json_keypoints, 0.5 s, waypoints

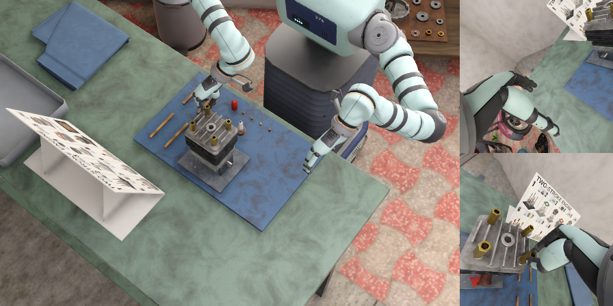R 577 -42 248, 1 0 -100, 87 -50 1, 0, tips 13 29 103, 14 47 105, 5 38 53. L 539 307 286, 0 0 -100, -98 18 0, 81, tips 13 7 104, 17 -86 105, 3 -86 105. Base. Camera 1276 623 1719, -37 -31 -87, -62 79 -2
{"right": {"points": [574.9, -41.9, 367.9, 567.7, -37.0, 247.7, 585.4, -47.3, 248.0], "thumb": [12.7, 29.2, 103.3], "index": [13.6, 46.7, 104.7], "middle": [5.3, 38.0, 53.1]}, "left": {"points": [539.0, 307.2, 406.1, 489.5, 316.2, 286.1, 588.4, 298.0, 286.1], "thumb": [12.6, 7.2, 104.3], "index": [17.4, -86.2, 104.9], "middle": [3.3, -86.0, 105.0]}, "base": [0.0, 0.0, 0.000]}

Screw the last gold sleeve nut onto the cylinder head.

{"right": {"points": [575.2, -41.2, 366.1, 565.2, -35.0, 246.0, 587.9, -48.0, 246.3], "thumb": [7.9, 25.9, 103.3], "index": [17.9, 49.8, 105.0], "middle": [5.3, 38.0, 55.5]}, "left": {"points": [539.5, 307.4, 405.8, 490.1, 316.3, 285.8, 588.7, 298.1, 285.8], "thumb": [12.7, 7.6, 104.2], "index": [17.4, -86.2, 104.7], "middle": [3.2, -85.8, 105.0]}}
